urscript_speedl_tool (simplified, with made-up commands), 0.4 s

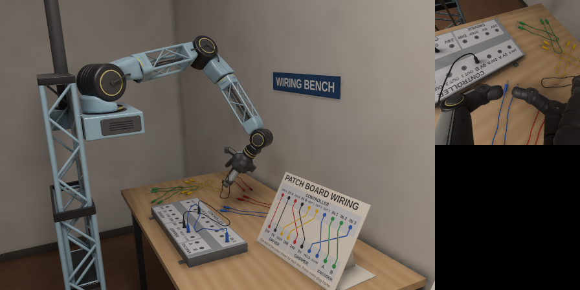R 9 607 1722, -58 77 24, 22 -14 97, 15, tips 0 -20 158, 30 124 157, 0 18 160, -30 124 157. Base. Camera 765, -1 24 97, 100 5 0

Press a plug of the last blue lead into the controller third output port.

speedl(in_tool([-0.037, 0.024, 0.001, -0.14, -1.13, 0.31]), a=5)
rq_move(231)
set_thumb([0.000, 0.000, 0.000])
set_index([0.000, 0.000, 0.000])
set_middle([0.000, 0.000, 0.000])
set_ring([0.000, 0.000, 0.000])
set_base([0.000, 0.000, 0.000])
